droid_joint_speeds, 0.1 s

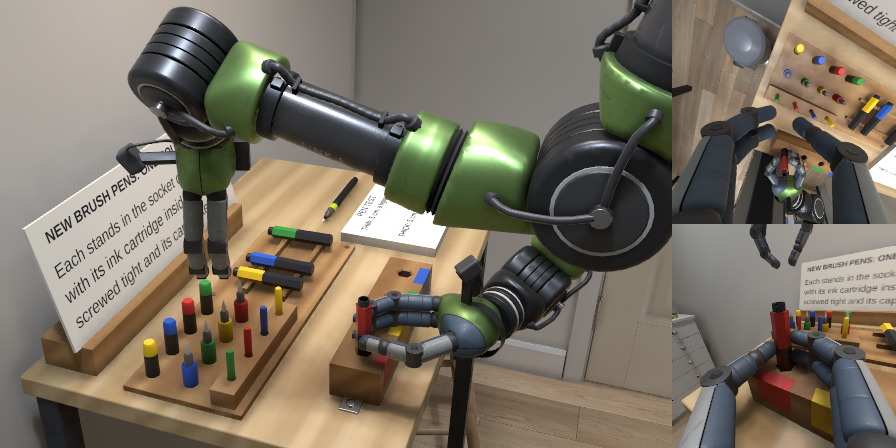R joints -42 -7 52 145 -51 -66, 392 86 60, 87 49 0, 49 -87 0, 14, tips 0 -17 145, 12 15 146, -12 15 146. L joints 1 9 96 37 -90 114, 542 159 171, 0 0 -100, 34 -94 0, 18, tips 0 18 146, 12 -17 147, -12 -17 147. Torso joints 822. Base. Camera 193 777 585, 29 -83 -47, -94 -33 1

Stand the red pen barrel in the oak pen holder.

[-0.02, 0.03, -0.06, 0.04, -0.02, -0.04, 1.00, 0.000, -0.033, 0.012, 0.000, 0.043, 0.014, 0.000, 0.038, 0.010, 0.00, 0.00, 0.00, 0.00, 0.00, 0.00, 0.86, 0.000, 0.000, 0.000, 0.000, 0.000, 0.000, 0.000, 0.000, 0.000, 0.000, 0.000, 0.000, 0.00]
